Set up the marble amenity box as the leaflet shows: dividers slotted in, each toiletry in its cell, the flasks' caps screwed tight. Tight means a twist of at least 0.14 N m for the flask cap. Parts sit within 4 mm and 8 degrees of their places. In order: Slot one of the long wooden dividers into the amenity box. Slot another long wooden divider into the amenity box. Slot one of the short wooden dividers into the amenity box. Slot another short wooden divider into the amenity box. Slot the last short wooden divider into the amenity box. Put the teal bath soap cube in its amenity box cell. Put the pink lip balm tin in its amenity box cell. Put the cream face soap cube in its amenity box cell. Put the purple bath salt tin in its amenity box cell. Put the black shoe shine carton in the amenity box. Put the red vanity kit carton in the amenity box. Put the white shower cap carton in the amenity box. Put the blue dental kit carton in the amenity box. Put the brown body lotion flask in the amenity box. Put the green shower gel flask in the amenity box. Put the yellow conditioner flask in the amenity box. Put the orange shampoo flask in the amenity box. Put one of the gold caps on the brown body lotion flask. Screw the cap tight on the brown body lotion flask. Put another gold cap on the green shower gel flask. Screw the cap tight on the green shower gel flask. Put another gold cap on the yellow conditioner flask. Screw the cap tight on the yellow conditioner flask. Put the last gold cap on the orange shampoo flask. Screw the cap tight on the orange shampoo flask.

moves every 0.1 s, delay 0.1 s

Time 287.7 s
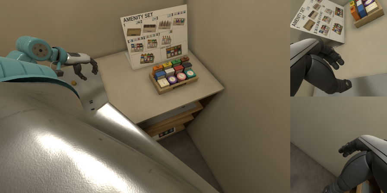C558 R579679204500600500593500537096t515488623i521606624m504606625e510586162 L435606351500600500436500423037t515479625i524428625m506427626e391570269 E540558

B500500470
B500499455
B500499443
B500499435
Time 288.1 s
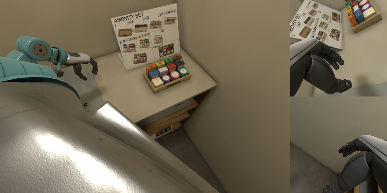C558 R579679204500600500593500537096t515488623i521606624m504606625e508586162 L435606351500600499436500423037t515479625i524428625m506427626e392570271 E540558

B500499431
B500499430
B500499432
B500499439
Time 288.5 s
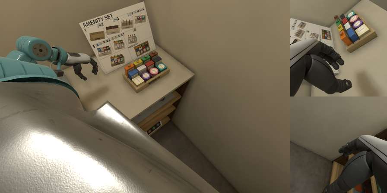C558 R579679204500600500593500537096t515488623i521606624m504606625e508586162 L435606351500600499436500423037t515479625i524428625m506427626e392570272 E540558

B500500449
B500500462
B500500477
hold
